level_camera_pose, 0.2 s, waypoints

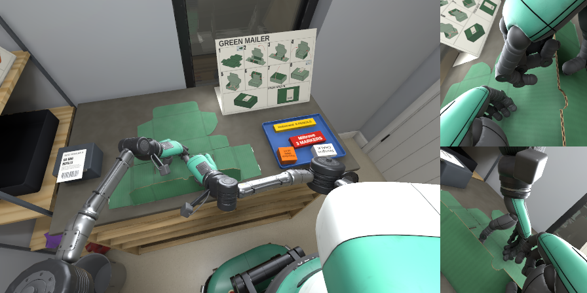R -83 617 298, -19 94 28, -53 -34 78, 17, tips 17 25 105, 17 71 108, 6 44 75, -10 40 66, -21 39 60. L -156 659 351, -5 100 -6, -69 -8 -72, 60, tips 15 -10 124, 21 -86 126, 4 -84 125, -12 -85 122, -27 -87 110. Base. Camera 679, 1 84 55, 100 -1 0
R479654324481594528447466578017t500500500i500500500m500500500r500500500l500500500 L461665338495600494431492428060t500500500i500500500m500500500r500500500l500500500 B500500500

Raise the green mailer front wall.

R482646321482596521438472574016t500502500r500500501l500500499 L461667337493599492431490429061i502499501m500499500
